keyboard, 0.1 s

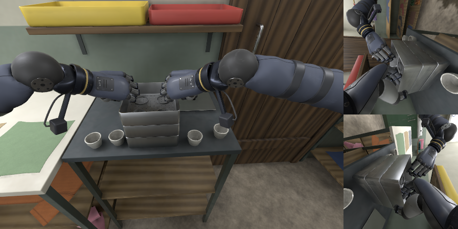R 18 273 410, -4 71 71, -100 0 -6, 23, tips 15 28 124, 21 66 126, 4 66 125, -13 66 122, -28 69 110. L -149 270 400, -4 71 70, -100 0 -6, 23, tips 15 -27 124, 21 -66 125, 4 -66 126, -12 -67 122, -28 -69 109. Base. Head 0 40. Camera 422, 0 64 77, 100 0 0

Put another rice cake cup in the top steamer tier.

R> d1 r11 s2 z3 L> r12 s2 z3
